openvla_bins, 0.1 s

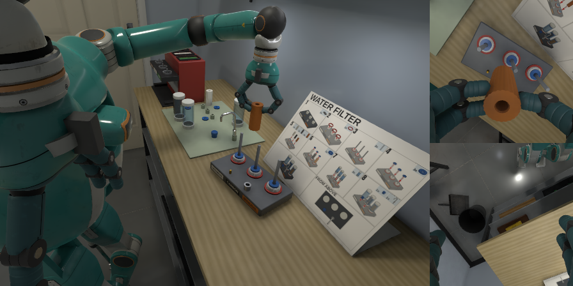R -142 87 256, -5 83 56, 4 -56 83, 126, tips 0 -75 146, 12 74 147, -12 74 147. L 120 -93 715, -5 83 56, 89 29 -35, 25, tips 0 24 129, 12 -19 131, -12 -18 131. Base. Camera 571, 5 -83 -56

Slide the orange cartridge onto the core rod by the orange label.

128 128 128 128 128 128 255 128 128 128 128 128 128 128 128 128 138 139 113 128 124 125 21 128 128 128 128 128 128 128 128 128 128 128 128
